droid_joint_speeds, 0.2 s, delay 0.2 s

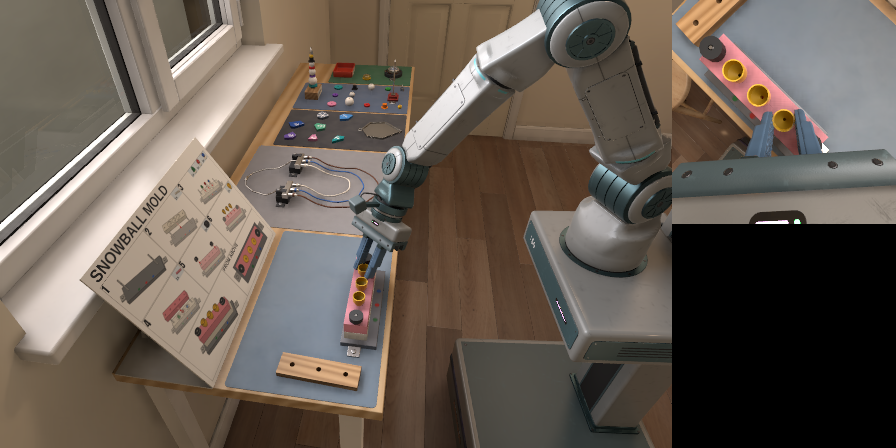R joints -21 30 -26 122 75 31 72, 552 66 75, 32 30 -90, 68 -73 -1, 23. Torso joints 474. Base. Camera 556 713 740, 6 -76 -64, -100 -6 -3

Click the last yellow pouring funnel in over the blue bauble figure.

[0.00, -0.01, 0.00, 0.01, 0.00, 0.00, 0.00, 0.65, -0.001, 0.000, 0.000, 0.00]
